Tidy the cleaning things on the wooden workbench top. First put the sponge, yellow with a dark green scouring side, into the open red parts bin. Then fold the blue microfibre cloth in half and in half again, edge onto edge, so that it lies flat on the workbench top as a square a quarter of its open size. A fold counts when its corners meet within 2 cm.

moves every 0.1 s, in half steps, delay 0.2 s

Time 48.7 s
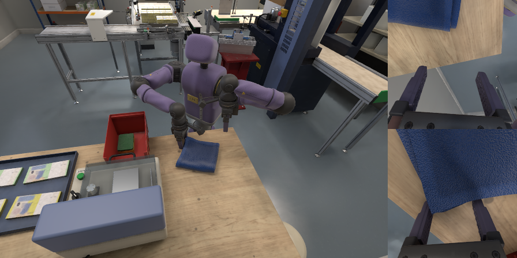C545 R496666390514599496469500405052e446616428 L540632388512599497520501598068e588602389

hold
hold
R500500507
R502502511
R502502511
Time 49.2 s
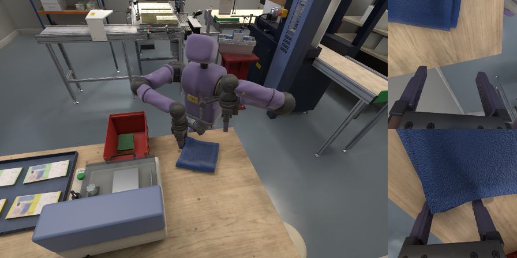C545 R496666390514599495469500405052e446615428 L540632388511599497520501598068e588602389

R502502511
hold
hold
hold
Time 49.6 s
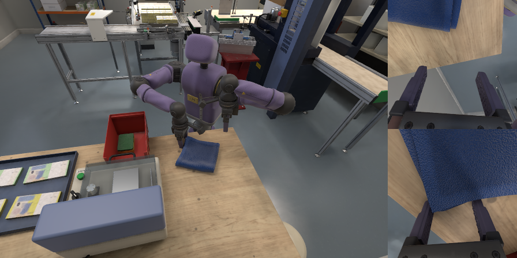C545 R496666391514599495469500405052e446615428 L540632388512599497520501598068e588602389

L492504504507490505460
L484510506514478512460
L473514508521468519460
L467518509526460523460
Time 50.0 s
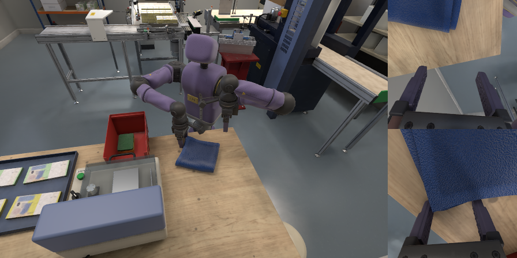C545 R497666392514599495469500405052e446615428 L539632388510599499517499599068e588602389

L463520508528454522461
L463520508530454523500
L463518508529454525500
L462518505528454527500
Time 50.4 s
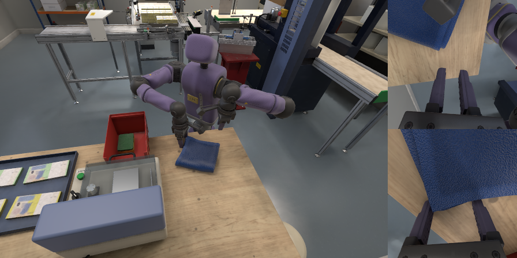C545 R497666392514599495469500405052e446615428 L533637389492598518489481598011e589606389

L462518505529454525500
L462518505527454524500
L463516504527454524500
L463516501529456525500
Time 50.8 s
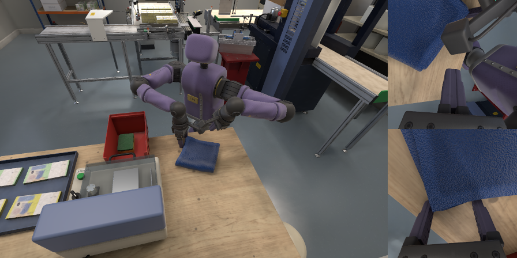C545 R497666392514599495469500405052e446615428 L524641390466588532463456582000e593612390

L463516501528456527500
L464514502527454524500
L463516504524460522500
L458522505519468518500
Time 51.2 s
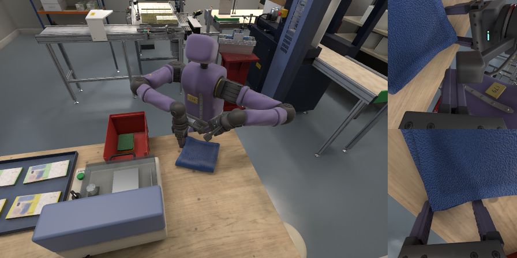C545 R497666392514599495469500405052e446615428 L516645390439572533450432554000e597618394

L447532509510482510500
R499502504 L440540512
L455538512
L473530511499500502500
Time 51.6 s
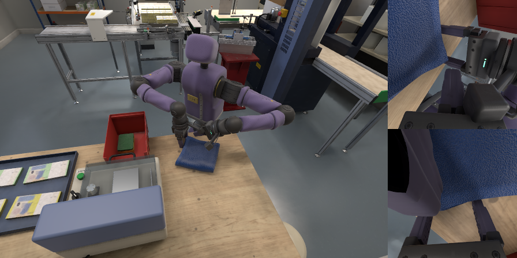C545 R497666392514599495469500405052e446615428 L506651390424559527448420530000e596620393

Re502504497 L487522505e481494485
L496516499
L498510499
L500510500
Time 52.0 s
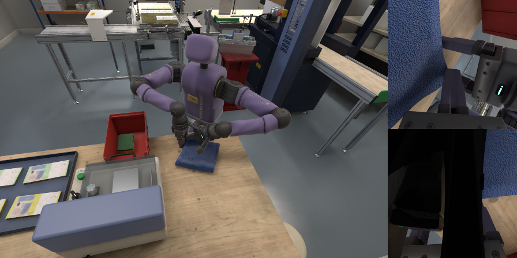C545 R496666392514599495469500405052e446615428 L500658391423558527449419530000e590618387

L500506500
L499504502
hold
hold
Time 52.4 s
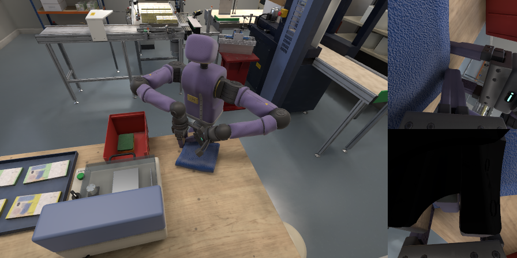C545 R496666392514599495469500405052e446615428 L499660390423558527449419530000e590618387

hold
R500498507
R500492507
R494488508
R490480508
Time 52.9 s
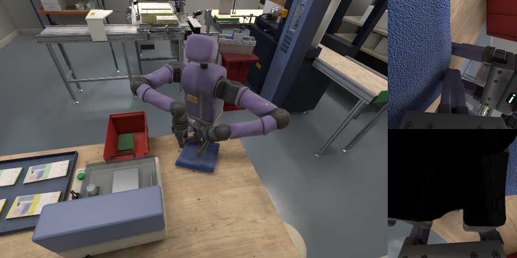C545 R496666392514599495469500405052e446615428 L499661390423558527449419530000e589618387

R490464508 L499496502
R491446506 L500492503
R492434504 L502484504
R493428503 L507474505
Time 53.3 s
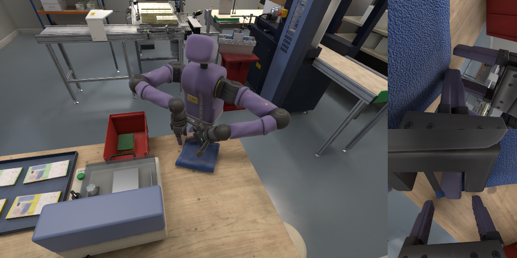C545 R495661393514599496469500405052e444613430 L499660390423558527449419530000e589618387

R497430500 L516462501
R498436499 L524450497
R499448502 L529448496
R498462503 L531454497
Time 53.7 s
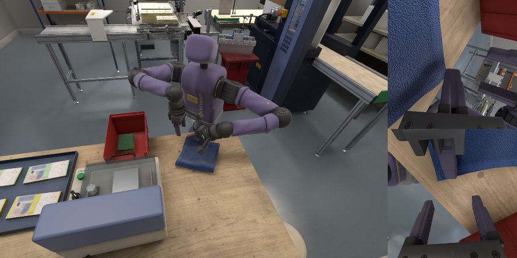C545 R493648393514599495469500405052e445605431 L501656390423558526449419530000e592618389

R498476503 L524466500
R499484502 L519478501
L509488501
hold
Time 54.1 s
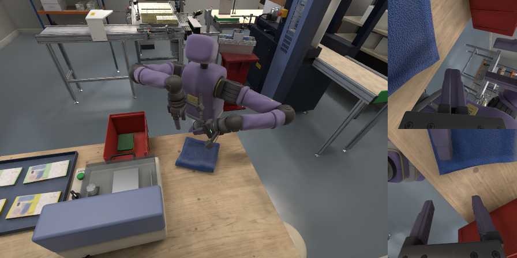C545 R493638393514599496469500405052e446601432 L508645389423558526449419530000e597619394

hold
hold
R497496505500500500516 L508492503495506497540
R491490506 L519482501493512493540
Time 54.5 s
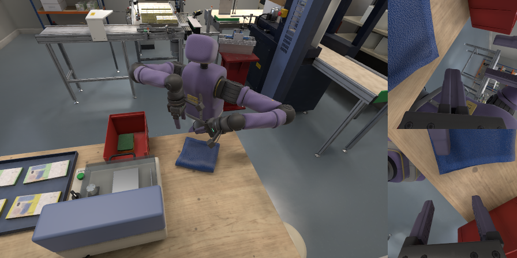C545 R493637392514599496469500405052e446601432 L509644388423558526449419530000e598620395

R487486505 L527470499488518489540
R484482506 L533462498485524487540
R483480507 L537460496483526486536
R483482507 L538460498483526486500
